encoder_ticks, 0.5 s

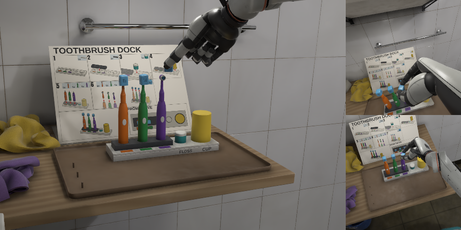R joints -1 -19 113 -10 36 50, 622 59 1058, 46 51 -72, 74 -67 0, 6, tips 22 47 177, 22 85 178, 9 62 99, -14 58 88, -30 56 80. Torso joints 288. Camera -197 671 1190, 77 -58 -26, -60 -80 3
2038,1831,3338,1936,2457,2613,6,22,47,177,22,85,178,9,62,99,-14,58,88,-30,56,80,288

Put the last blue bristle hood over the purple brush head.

2165,1939,3240,2339,2579,2022,0,23,50,176,22,82,177,8,61,99,-14,58,88,-30,56,80,288
